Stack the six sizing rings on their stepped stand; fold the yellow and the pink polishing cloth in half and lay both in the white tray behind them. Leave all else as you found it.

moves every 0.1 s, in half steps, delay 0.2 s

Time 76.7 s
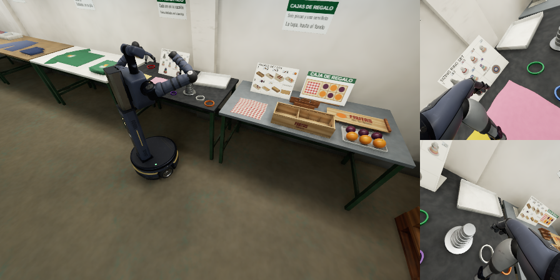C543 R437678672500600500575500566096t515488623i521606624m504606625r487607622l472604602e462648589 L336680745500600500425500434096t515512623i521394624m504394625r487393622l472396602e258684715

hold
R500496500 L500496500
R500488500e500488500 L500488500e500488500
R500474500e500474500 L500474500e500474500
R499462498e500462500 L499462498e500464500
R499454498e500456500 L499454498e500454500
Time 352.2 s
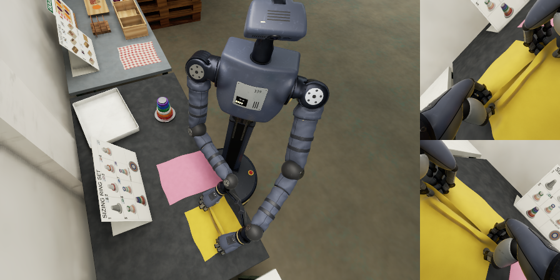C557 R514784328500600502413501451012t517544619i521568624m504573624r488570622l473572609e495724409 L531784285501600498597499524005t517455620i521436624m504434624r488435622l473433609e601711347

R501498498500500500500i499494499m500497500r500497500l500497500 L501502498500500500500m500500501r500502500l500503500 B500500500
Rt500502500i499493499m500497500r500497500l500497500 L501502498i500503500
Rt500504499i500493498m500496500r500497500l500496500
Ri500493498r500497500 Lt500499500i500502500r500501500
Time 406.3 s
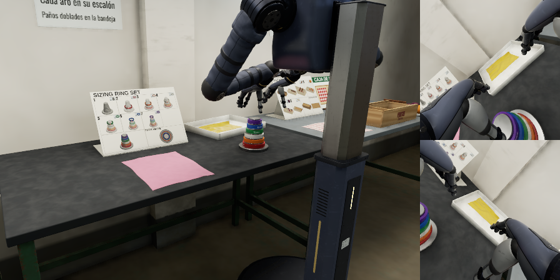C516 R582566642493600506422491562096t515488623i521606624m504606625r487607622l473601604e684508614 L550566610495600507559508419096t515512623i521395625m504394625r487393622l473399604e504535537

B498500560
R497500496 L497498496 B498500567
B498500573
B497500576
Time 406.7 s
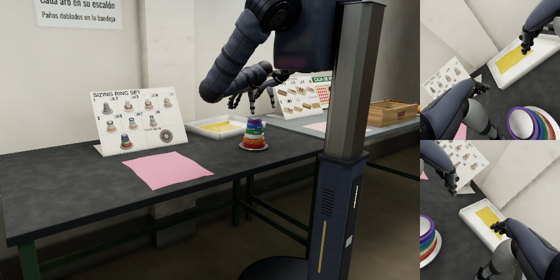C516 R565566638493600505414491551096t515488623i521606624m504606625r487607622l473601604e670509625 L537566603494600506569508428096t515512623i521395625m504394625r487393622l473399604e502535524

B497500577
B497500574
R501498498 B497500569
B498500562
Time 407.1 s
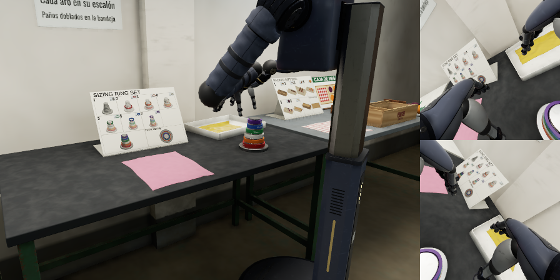C516 R539566628492600503405491531096t515488623i521606624m504606625r487607622l473601604e645509638 L520566587493600504583508445096t515512623i521395625m504394625r487393622l473399604e504535503

B498500553
B498500542
R502500501 L502500501 B499500528
B500500514
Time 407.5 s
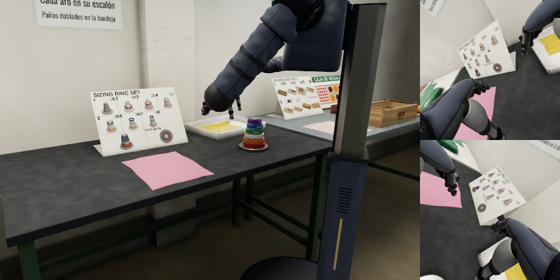C516 R520566615492600501401491512096t515488623i521606624m504606625r487607622l473601604e622509645 L509566571493600503592508462096t515512623i521395625m504394625r487393622l473399604e509535485

R504500502 L503500504
R503500504
hold
hold
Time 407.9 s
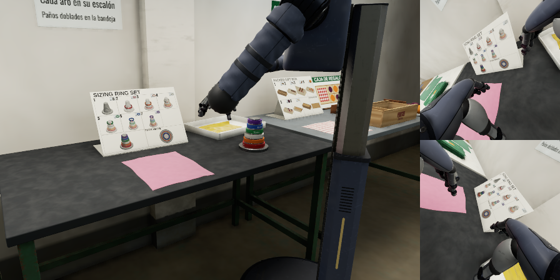C516 R516566611492600501401491507096t515488623i521606624m504606625r487607622l473601604e615509646 L507566567492600503594508467096t515512623i521395625m504394625r487393622l473399604e511535481

L499500497
hold
hold
hold
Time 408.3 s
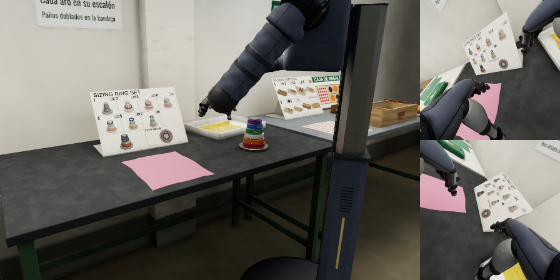C516 R516566611491600501401491507096t515488623i521606624m504606625r487607622l473601604e616508646 L507566567492600503594508467096t515512623i521395625m504394625r487393622l473399604e511535481

hold
hold
hold
hold
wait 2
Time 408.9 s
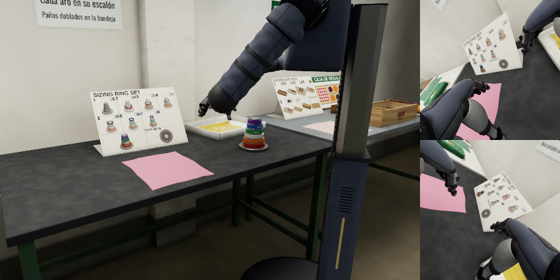C516 R516566611491600501401491507096t515488623i521606624m504606625r487607622l473601604e616508646 L507566567492600503594508467096t515512623i521395625m504394625r487393622l473399604e511535481

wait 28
L476510485498508499500
R497502496500502500500 L451520469498516499500
R484512475501510498500 L428528456498522499500
R468522451499518497500 L422530451499526497500
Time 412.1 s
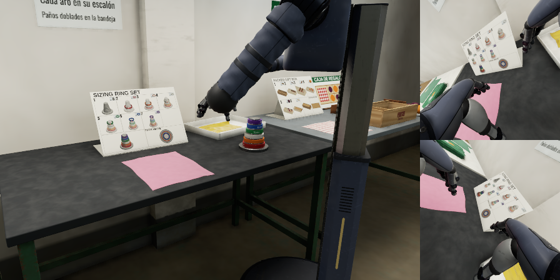C516 R516566612491600501401491507096t515488623i521606624m504606625r487607622l473601604e616508646 L504567565493600502593508463096t515512623i521395625m504394625r487393622l473399604e510534479

R456530430499524497500 L419532449497526496500e465464417
R449536422500528496500 L418532451496526498500e469460424
R448538419500530496500 L419532452496528498500e476460430
R448536419500532496500 L419532452499526497500e482462438
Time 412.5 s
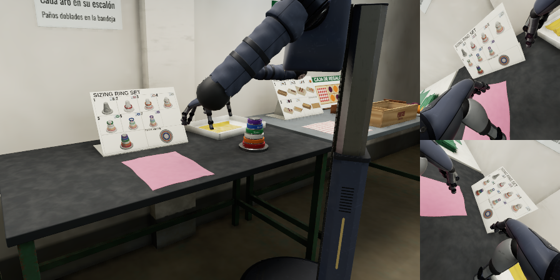C516 R509571601493600501402493521096t515488623i521606624m504606625r487607622l473601604e609523637 L488574555495600501584505446096t515512623i521395625m504394625r487393622l473399604e503529462

R449536418500532496500 L420532450499526497500e481460447
R449536418499530497500 L420534450498526499500
R448538419499530497500 L419534452496526498500
R448538419500530496500e429526400 L421534453496526498500
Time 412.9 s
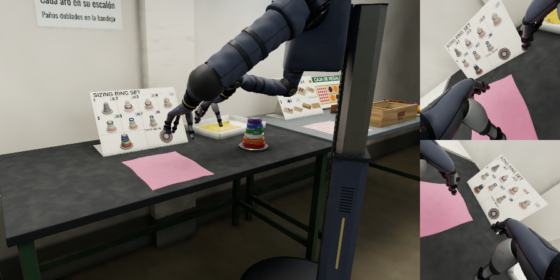C516 R498579583497600502410497543096t515488623i521606624m504606625r487607622l473601604e593542616 L471581545496600500572503430096t515512623i521395625m504394625r487393622l473399604e498520449

R450538420500530496500e430514403 L421534453498526499500
R449540422499528497500e433506405 L421536453499526497500
R453542424497526496500e439498407 L425536454497524496500
R456540430499526497500e437488420 L430534457498522499500
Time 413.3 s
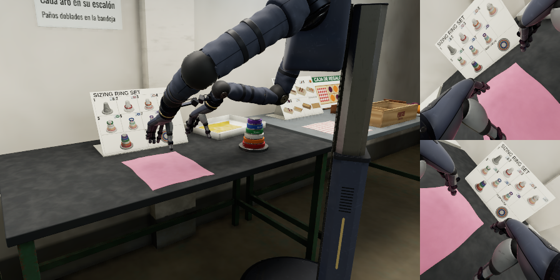C516 R487587566501600501422500562096t515488623i521606624m504606625r487607622l473601604e577548595 L454589534498600498557500418096t515512623i521395625m504394625r487393622l473399604e494512445

R466536445499520497500e442480448 L445530468500518500500
R475530462500512500500e454480475 L462526477500512500500
R486518479500506500500e470486493 L481518489
R496508491e483492502 L493510496
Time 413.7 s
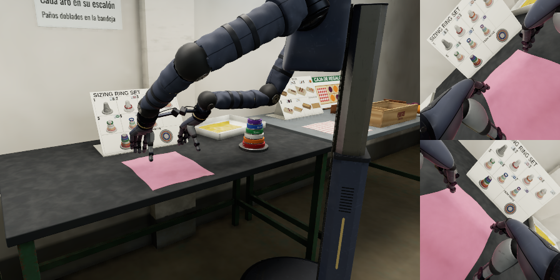C516 R479596553503600501433502574096t515488623i521606624m504606625r487607622l473601604e564546578 L440596526499600498545499410096t515512623i521395625m504394625r487393622l473399604e490507448

R499502497e493496505 L498504499499502502500
Re498498504 L502502501
hold
hold
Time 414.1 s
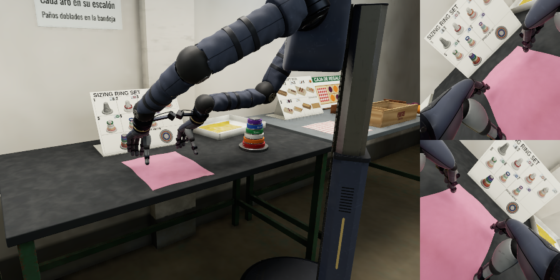C516 R477598551503600501434502575096t515488623i521606624m504606625r487607622l473601604e559543577 L438598525498600497543498410096t515512623i521395625m504394625r487393622l473399604e491509450

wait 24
R502502501 L500502500
R503518499e495498504 L502516496
R504534497501500503500e491494509 L503532495503500499500
R502544496e486492508 L503544495
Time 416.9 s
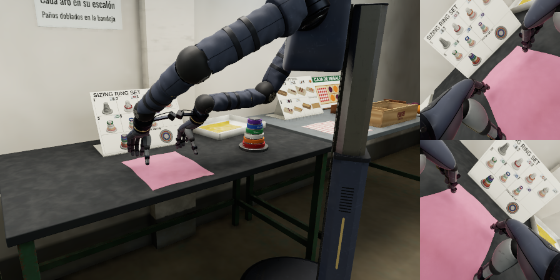C516 R477598551503600500434502575096t515488623i521606624m504606625r487607622l473601604e559543578 L438598525498600497542498409096t515512623i521395625m504394625r487393622l473399604e491510451

R502544496e485492503 L502546496502500501500
R502536496502500501500e488494500 L503538499
R501524498e488494500 L501524498
R501512498 L500512500
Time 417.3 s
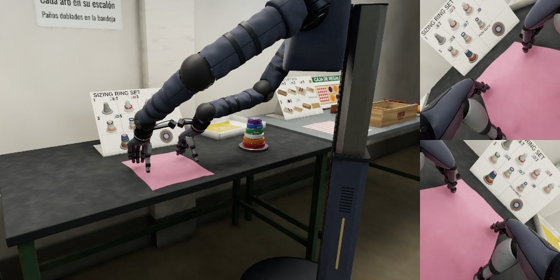C516 R478606550502600501434501575096t515488623i521606624m504606625r487607622l473601604e557542579 L439606524498600499542499409096t515512623i521395625m504394625r487393622l473399604e493515454

R502504501
L501502498m500499500
hold
hold
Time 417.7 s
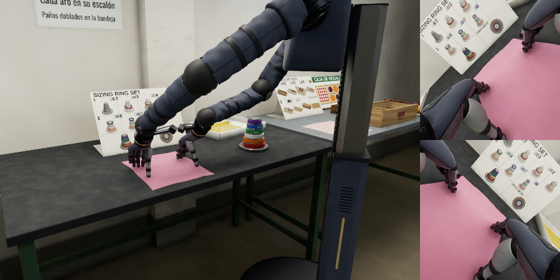C516 R478609550502600502434500575096t515488623i521606624m504606625r487607622l473601604e556541579 L439609524498600499542500409096t515512623i521395625m504394625r487393622l473399604e495517455

L500502500500500500500
R500502500 L500504500
R500504500 L500506500
R500506500
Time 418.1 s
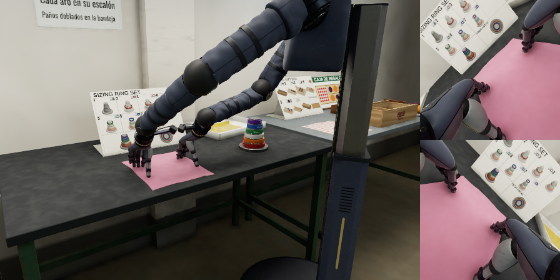C516 R478610550502600502434500575096t515488623i521606624m504606625r487607622l473601604e556541579 L439609524498600499542500409096t515512623i521395625m504394625r487393622l473399604e495517455

R500506500t500505501i500495501m500495500r500495500l499499501 L500506500t500495501i500504501m499505500r500505500l499500500
R501506498 L502508496t500490503i500503501m500502501r500507500l499502501
R503506495t500508502i500495501m500493501l500497502 L503508495t501480504i500508502m500505501
R506506494t500507501i500495500m500493501r500496500l500498501 L505508491t501467503i500513503m500509501r500503499
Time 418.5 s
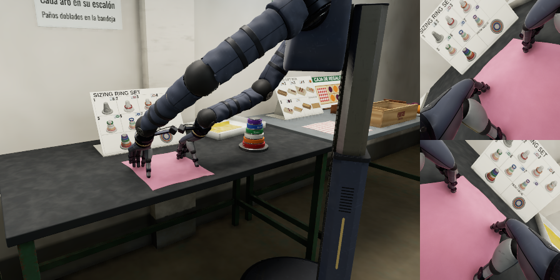C516 R478610550501600502434499575096t515488623i521605625m504606625r487606622l473601604e556541579 L439610524497600500542501409096t515512623i521396625m504394625r487394622l473399604e495518455

R507506492t500509501i500493501r500496500l500496502 L506508489t502459501i499518503m500513501l500498499
R506508494i500494500m500494500r500496500 L506510489t502463499r500501500
R504508493t500507500i500494500m500488500r500496500l500496502 L506512494t502470497i499514501m500506500r500502500l500499499
R503508495t500507500i500495500m500494500r500496500 L505512498t502475495i500511500m500504500r500503500l500501500
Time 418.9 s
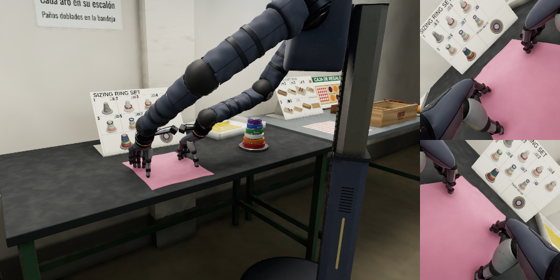C516 R479610549501600502434499575092t515494624i521598625m504603625r487600622l472597606e556541578 L439609523497600499543501410075t515494627i521406627m504402626r487401621l472404606e495517454

R503508495t501507500i500494500m500494500r500496500l500496502 L504510497t502475493i500516498m500513499r500506500l500503501
R505508496t501503501m500494501r500496500l500497501 L507508492t501487493i501519495m500517498r500513500l499508502
R506508494i500495500r500496500 L508508489t500503499i501513497m500512499r500519500l499514501
Rr500495500 Lt499505501i501512497m500511499r500519500l499514500
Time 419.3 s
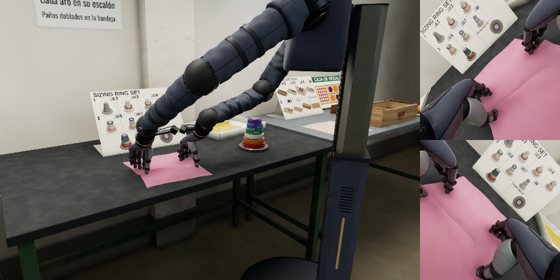C516 R479610547501600502434500575082t514499624i521593625m504598624r487595622l472593608e556542577 L440609522497600500543501410036t516464623i520415628m504410626r488404621l473407608e495517452

Rt502501500 Lt499509503i500504499m500505500r500517500l500514499
Rt502499500m500495500 Lt499507502i500503500r500510500
Lt499507502r500506500l500505500
Rt502506500i500496500m500498500r500497500l500499500
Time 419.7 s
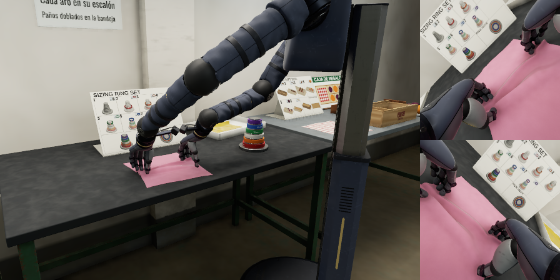C516 R480610547501600502434500575077t513501624i521588625m504596625r487590622l473589609e557542577 L441609521497600500542501409023t516465622i521428625m504426624r488426622l473424609e495517451

R503508499t502515500i500491500m500496500 L502508496t500502501
R503506499t503524500i500487500m500493501r500497500 Ll500501500
Rt503521500r500497500l499501499 Lt500501500
Rt502515500m500493500r500495500l499499499 L499510497t500502500r500501500l500501500
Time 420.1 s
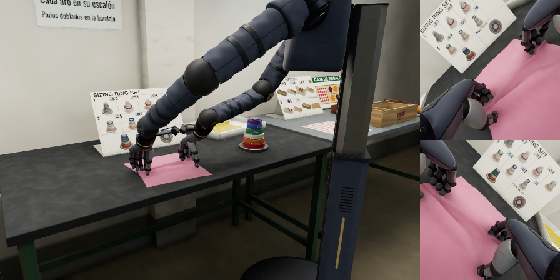C516 R480610547502600502434500575074t513502624i521586625m504596625r488587622l474585610e557542577 L441609521497600500542501409029t515471623i521428625m504427624r488432622l473429609e495517451

Rt502508499i500495499m500494499r500493500l499496499 Lm500500501
Rt501505499m500494499r500492500l499496498 Lt500502501i500501500
Rt501503499i500497500m500496500r500493500l499496498
Rt501503500r500496500l499499499 Lt500500501i500502500
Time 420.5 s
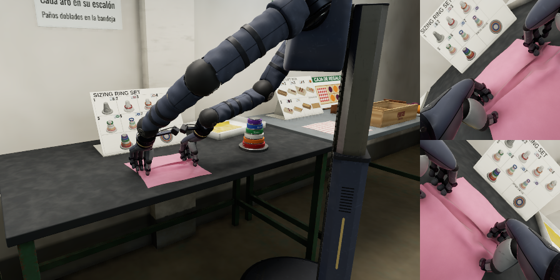C516 R480609546502600501434500575053t514514625i521577625m504587625r488582622l473581611e557542577 L441609521497600500543501410030t515472623i521428625m504427625r488432622l472430609e496517451

Rt501500501i500503501m500500501r500502500l500503500 L502512496l500501500
Rt501496500i500509500m500502500r500508500l500508500 Lt500501500
R500508504t501494500i500511500r500511500l501508500 L502510496m500501500r500501500
Rt501494500i500510500 Ll500501500
